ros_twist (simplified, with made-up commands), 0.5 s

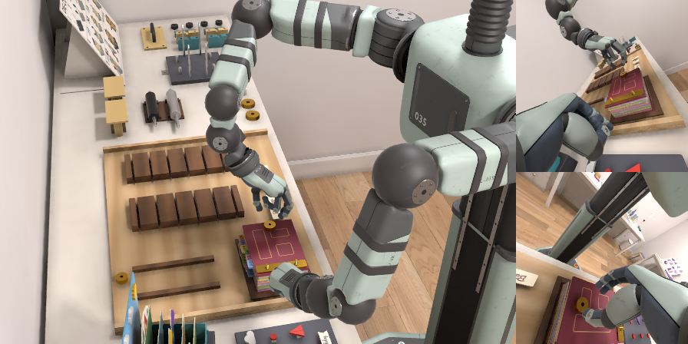R 361 -195 120, -1 0 -100, -71 70 0, 36, tips 13 15 104, 20 64 105, 5 63 105, -9 34 55. L 426 14 100, -21 -31 -93, -30 92 -24, 0, tips 18 -36 68, 15 -37 104, 5 -36 63, -8 -34 56. Base. Camera 905 812 1087, -36 -71 -60, -89 45 1

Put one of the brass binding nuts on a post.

right_twist: {linear: {x: 0.002, y: -0.002, z: -0.066}, angular: {x: 0.01, y: -0.02, z: 0.00}}
right_gripper: {position: 0.036}
right_thumb: {thumb_x: 0.000, thumb_y: 0.000, thumb_z: 0.000}
right_index: {index_x: 0.000, index_y: 0.000, index_z: 0.000}
right_middle: {middle_x: 0.000, middle_y: 0.000, middle_z: 0.000}
right_ring: {ring_x: 0.000, ring_y: 0.000, ring_z: 0.000}
left_twist: {linear: {x: 0.000, y: 0.000, z: 0.000}, angular: {x: 0.00, y: 0.00, z: 0.00}}
left_gripper: {position: 0.000}
left_thumb: {thumb_x: 0.000, thumb_y: 0.000, thumb_z: 0.000}
left_index: {index_x: 0.000, index_y: 0.000, index_z: 0.000}
left_middle: {middle_x: 0.000, middle_y: 0.000, middle_z: 0.000}
left_ring: {ring_x: 0.000, ring_y: 0.000, ring_z: 0.000}
cmd_vel: {linear: {x: 0.000, y: 0.000}, angular: {z: 0.000}}
